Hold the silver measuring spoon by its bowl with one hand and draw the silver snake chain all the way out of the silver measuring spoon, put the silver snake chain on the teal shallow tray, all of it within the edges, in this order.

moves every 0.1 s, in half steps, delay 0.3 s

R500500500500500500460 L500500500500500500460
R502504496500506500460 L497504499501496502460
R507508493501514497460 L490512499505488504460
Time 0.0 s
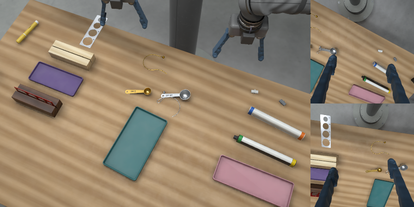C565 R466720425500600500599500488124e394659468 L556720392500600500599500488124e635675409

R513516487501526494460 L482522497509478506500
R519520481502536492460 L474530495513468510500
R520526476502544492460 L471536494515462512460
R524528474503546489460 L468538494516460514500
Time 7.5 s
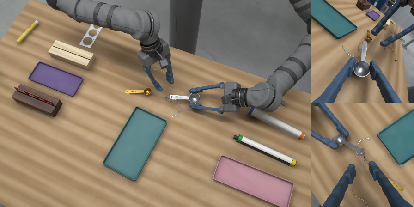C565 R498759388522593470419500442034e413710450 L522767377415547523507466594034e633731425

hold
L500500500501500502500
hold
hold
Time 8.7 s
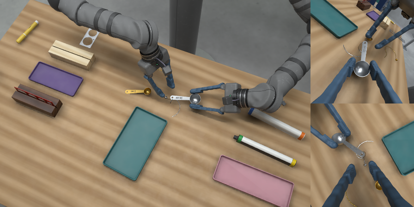C565 R500766383527593474429500429034e415713449 L522767377415547523507466594034e633731425

R510520487
R508514490
Re507512500
hold
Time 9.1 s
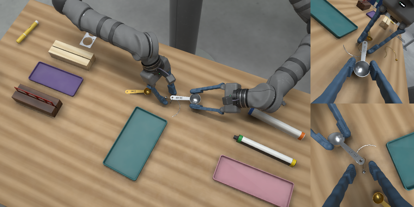C565 R502771380528593476434500425034e418715448 L523767377415547523507466594034e633731425

hold
R500500500500500500466
hold
hold
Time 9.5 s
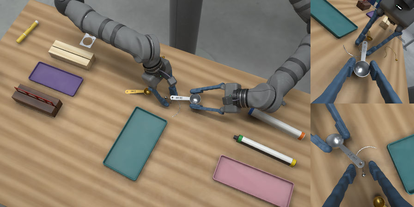C565 R503773380528593476434500425034e419717448 L522767377415547523507466594034e633731425

hold
hold
hold
hold
hold
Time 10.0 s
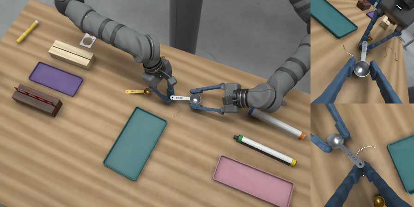C565 R503773380528593476434500425000e419717448 L522767377415547523507466594034e633731425

hold
hold
hold
hold
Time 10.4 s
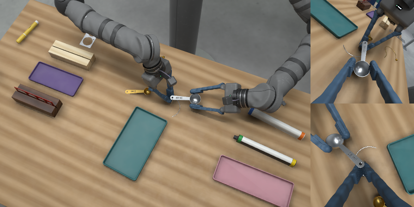C565 R503773380528593476434500425000e419717448 L522767377415547523507466594034e633731425

R490494506
R481488514
R469478526
R463470535
R454462540
R448458546
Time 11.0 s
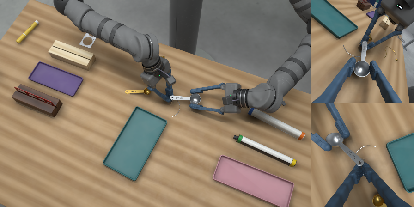C565 R501772381528593476434500425000e416716449 L522767377415547523507466594034e633731425

R447456547
R447454547
R448452546
R448452546
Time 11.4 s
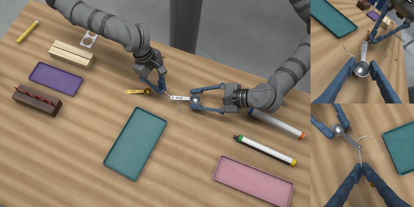C565 R493765388528593475434500425000e407712455 L523767377415547523507466594034e633731425

R448454546
R447452544
R447452544
R450454545
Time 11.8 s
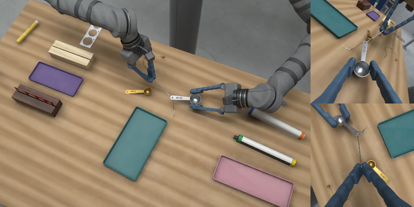C565 R484757396528593475434500425000e398707462 L523767377415547523507466594034e633731425

R452456544
R456460539
R462466533
R469472526
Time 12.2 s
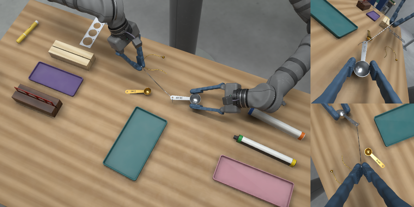C565 R475749403528593475434500425000e390702470 L523767377415547523507466594034e633731425

R482484516
R491492508
hold
hold
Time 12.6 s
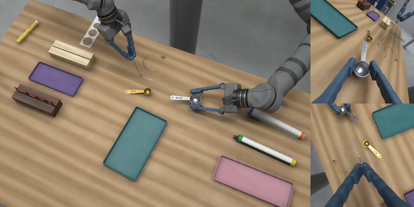C565 R469743409528593475434500425000e386699476 L522767377415547523507466594034e633731425

hold
hold
hold
hold
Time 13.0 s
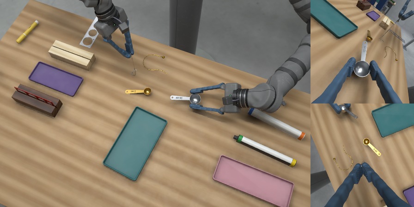C565 R468743409528593476434500425000e386699476 L522767377415547523507466594034e633731425

hold
hold
hold
hold
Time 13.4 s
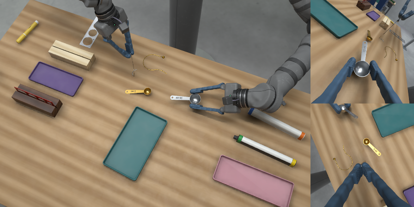C565 R468743409528593476434500425000e386699476 L522767377415547523507466594034e633731425

hold
hold
hold
hold
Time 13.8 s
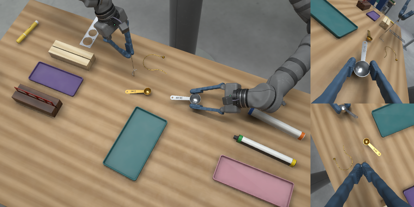C565 R468743409528593476434500425000e386699476 L522767377415547523507466594034e633731425

hold
hold
R502482492 L493500504491502494500
R503460482501504502500 L487502510483502484500
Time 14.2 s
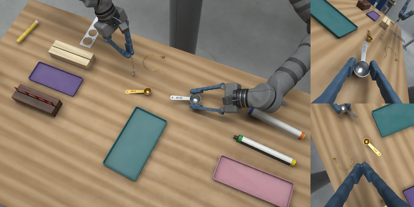C565 R468743409528593476434500425000e386699476 L522767377415547523507466594034e633731425

R503434470501506502500 L482504513474504476500
R503418463502508503500 L480506517468504470500
R506408452504510502500 L479506515465506470500
R508404444504510502500 L475506517464506468500
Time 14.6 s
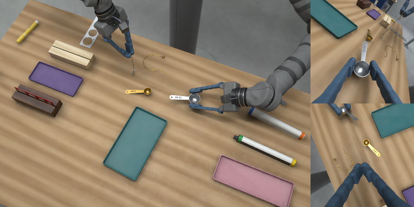C565 R468739408528593476433500425000e387696473 L521768378417552521506471596034e634729424

R510412428504512502500 L475510517466506472500
R512426413502514503500 L475512520471506476500
R513450396503516505500e564458428 L481516514481504484500
R514472386503518505500 L491518508490502492532
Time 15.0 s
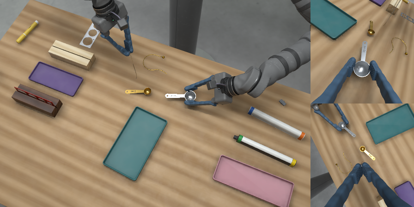C565 R469723399525594476429501429000e392685464 L517769381429570511506490599034e633725420

R514488381505520504500
R516498380503520505500
R516502380503520505500
R514506381503518505500
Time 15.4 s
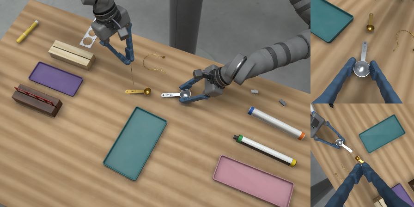C565 R472715382521595477423501436000e404678452 L514772383436577505507500600034e631725418

R512520389501516506500 L500500500
R510538402500512504500
R505562429
R499584456 L500498500
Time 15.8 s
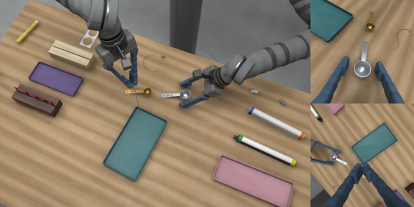C565 R474715362516596479417502445000e420674441 L515772383436577504507500600066e631725418

R491596470 L504486500
R487602475 L512470500
R485600472 L527444498
R481600469e519562493 L540424496
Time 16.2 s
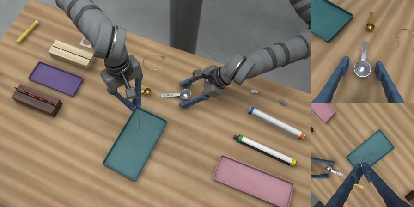C565 R475726350514597479414501448000e428680437 L514772383436577505507500600066e631725418

R480598468 L553412495
R481600465 L562410495
R481598465 L570414495
R481596465 L570418495
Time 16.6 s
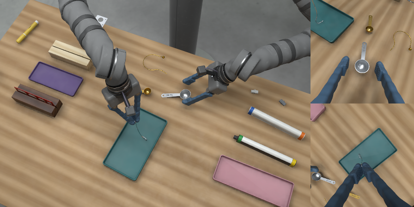C565 R472743345514597478414501448000e431690435 L519762383436577504507500600066e636719419

R483586468 L561430496
R486576473 L547446497
R489560479 L528468499
R491544482 L513486499
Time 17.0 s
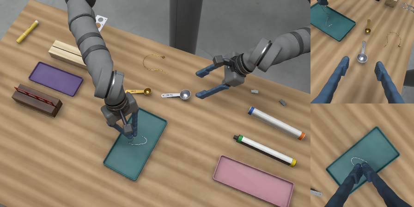C565 R469759339514597478415501448000e438697434 L531748382436577504507501600066e644709422

R495526489 L503496501
hold
hold
hold
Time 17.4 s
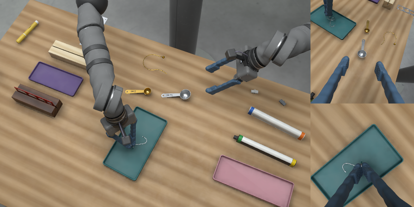C565 R467769336514597478414501448000e445700432 L535742382436577504507500600066e647706424

R498500501500500500532
hold
hold
R500500500
